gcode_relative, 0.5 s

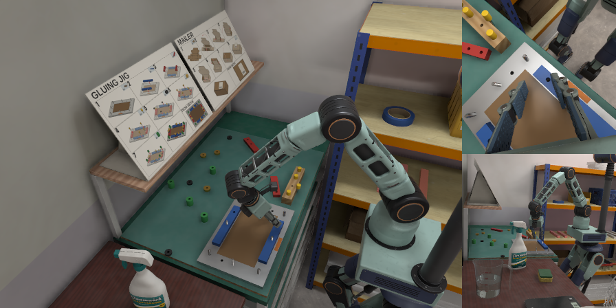R 409 44 86, -28 -43 -86, -83 55 -1, 48. Base. Camera 186 829 1010, 34 -71 -62, -91 -41 -3

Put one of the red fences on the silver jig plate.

G91 G1 X19.9 Y-69.6 Z-1.1 A7.6 B-4.8 C-35.7 S47.8
